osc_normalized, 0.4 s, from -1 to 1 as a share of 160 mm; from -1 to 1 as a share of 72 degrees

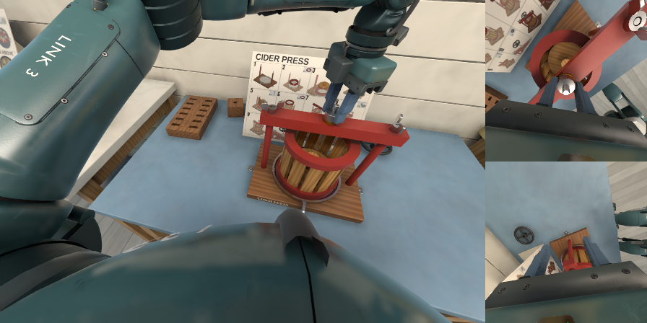R 440 -357 1037, 0 1 -100, -98 19 0, 64. L 477 -95 986, 1 0 -100, -86 -51 -1, 34. Base. Head 14 51. Camera 103 19 1221, 61 16 -77, 25 -97 0

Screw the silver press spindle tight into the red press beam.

[0.000, 0.000, 0.000, 0.000, 0.000, 0.000, -0.16, -0.003, -0.003, -0.001, -0.001, 0.002, -0.091, 0.98, 0.000, 0.000, 0.000, 0.000, 0.000]
